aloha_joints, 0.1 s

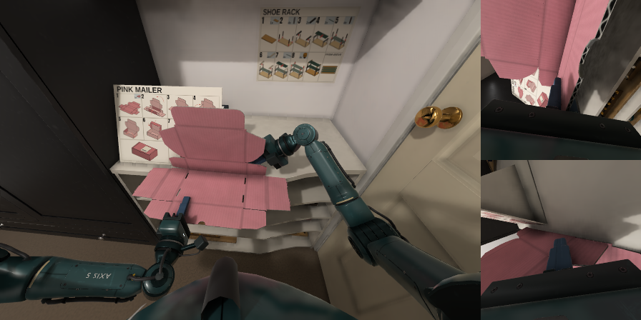R joints 40 19 -21 88 70 -85 43, 548 -79 813, 19 74 -65, -12 -64 -76, 0. L joints 51 46 -110 122 -54 -85 20, 435 140 765, 99 -12 0, 1 1 -100, 3. Torso joints 259. Base. Head -5 40. Camera 114 -7 1197, 76 -6 -64, -8 -100 0
[0.889, 0.809, -1.920, 2.133, -0.950, -1.480, 0.358, 0.02, 0.690, 0.338, -0.371, 1.540, 1.221, -1.478, 0.742, 0.00, 0.259, 0.000, 0.000, 0.000, -0.080, 0.697]

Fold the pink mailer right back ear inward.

[0.881, 0.803, -1.917, 2.124, -0.961, -1.490, 0.369, 0.00, 0.692, 0.366, -0.323, 1.426, 1.284, -1.463, 0.604, 0.00, 0.260, 0.000, 0.000, 0.000, -0.080, 0.697]
